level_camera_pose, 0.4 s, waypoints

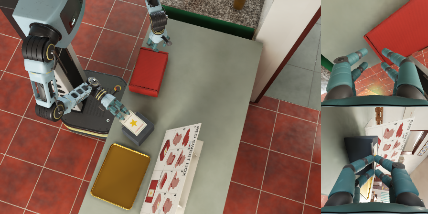R -176 1601 551, 75 18 -63, 13 -98 -11, 0, tips 19 -8 130, 19 6 131, -19 7 130, -19 -7 131. L -14 1545 911, 0 100 0, -76 0 -65, 30, tips 19 23 131, 19 -23 131, -19 -24 131, -19 23 131. Base. Camera 1685, 0 94 35, 100 0 0
R456900388575518437513402489000t500500500i500500500m500500500r500500500 L497886478500600500424500435030t500500500i500500500m500500500r500500500 B500500500

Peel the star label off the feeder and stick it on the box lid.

R457888387575517437513402489000t500502499i500495498m500497498r500504498 Lt500500501
